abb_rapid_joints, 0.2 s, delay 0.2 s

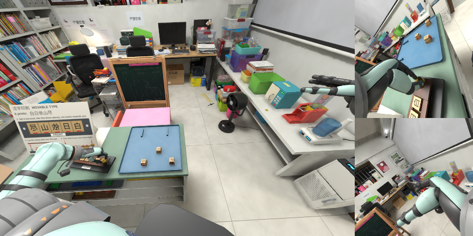R joints 35 56 0 129 63 -69 135, 510 -205 470, 51 85 -16, 86 -52 -2, 81, tips 13 -10 103, 18 89 104, 3 90 105. L joints -32 44 32 106 107 -78 -33, 236 507 65, 1 -1 -100, -87 50 -1, 4, tips 20 -29 103, 13 -54 104, 5 -37 53. Torso joints 289. Base. Camera 111 31 640, 66 26 -70, 35 -94 -3
T_ROB_R: MoveAbsJ [34.5,55.8,-0.3,129.2,62.8,-69.1,134.9], vmax, fine, tool0;
T_ROB_R: g_MoveTo 80.6;
T_ROB_R: Set_thumb [12.6,-10.3,103.3];
T_ROB_R: Set_index [17.8,89.0,104.3];
T_ROB_R: Set_middle [3.4,89.6,105.3];
T_ROB_L: MoveAbsJ [-31.7,44.3,31.7,105.8,107.1,-78.0,-33.2], vmax, fine, tool0;
T_ROB_L: g_MoveTo 4.2;
T_ROB_L: Set_thumb [20.0,-29.2,103.2];
T_ROB_L: Set_index [12.6,-54.4,104.3];
T_ROB_L: Set_middle [5.2,-37.4,53.1];
Set_torso [288.7];
Set_base [0.0,0.0,0.0];

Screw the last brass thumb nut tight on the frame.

T_ROB_R: MoveAbsJ [34.6,55.8,-0.3,129.2,62.8,-69.2,134.9], vmax, fine, tool0;
T_ROB_L: MoveAbsJ [-31.6,44.4,31.3,105.8,107.2,-78.2,-33.2], vmax, fine, tool0;
T_ROB_L: g_MoveTo 25.6;
T_ROB_L: Set_thumb [11.1,-11.9,103.9];
T_ROB_L: Set_index [12.8,-65.7,105.2];
T_ROB_L: Set_middle [5.2,-36.8,60.3];
